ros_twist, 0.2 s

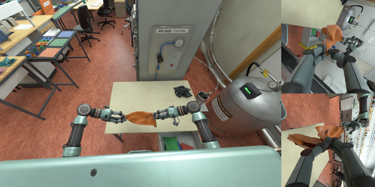R 355 -113 1056, -1 88 -47, 8 47 88, 0, tips 0 -6 146, 12 0 146, -12 6 149. L 358 94 1056, -5 -88 -47, 32 -46 83, 0, tips 0 4 145, 12 -1 147, -12 -2 147. Base. Head -3 55. Camera 124 -4 1666, 57 -3 -82, -5 -100 0

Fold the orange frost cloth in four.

right_twist: {linear: {x: 0.000, y: -0.019, z: -0.004}, angular: {x: 0.00, y: 0.00, z: 0.00}}
right_gripper: {position: 0.000}
right_thumb: {thumb_x: 0.000, thumb_y: -0.016, thumb_z: 0.006}
right_index: {index_x: 0.000, index_y: 0.011, index_z: 0.005}
right_middle: {middle_x: 0.000, middle_y: 0.010, middle_z: 0.001}
left_twist: {linear: {x: 0.000, y: 0.000, z: 0.000}, angular: {x: 0.00, y: 0.00, z: 0.00}}
left_gripper: {position: 0.000}
left_thumb: {thumb_x: 0.000, thumb_y: 0.000, thumb_z: 0.000}
left_index: {index_x: 0.000, index_y: 0.000, index_z: 0.000}
left_middle: {middle_x: 0.000, middle_y: 0.000, middle_z: 0.000}
cmd_vel: {linear: {x: 0.000, y: 0.000}, angular: {z: 0.00}}
head: {pan: 0.00, tilt: 0.00}
